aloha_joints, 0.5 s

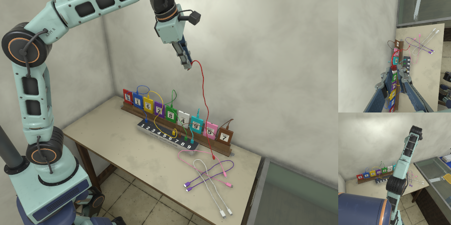R joints 27 6 -4 65 10 81 30, 505 -226 574, 48 -10 -87, -77 -52 -36, 15. Torso joints 348. Base. Camera -19 -635 865, 57 53 -62, 70 -72 3
[0.476, 0.111, -0.062, 1.140, 0.171, 1.410, 0.523, 0.11, 0.348, 0.000, 0.000, 0.000]

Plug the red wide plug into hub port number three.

[0.425, 0.013, -0.040, 1.060, 0.023, 1.358, 0.439, 0.00, 0.348, 0.000, 0.000, 0.000]
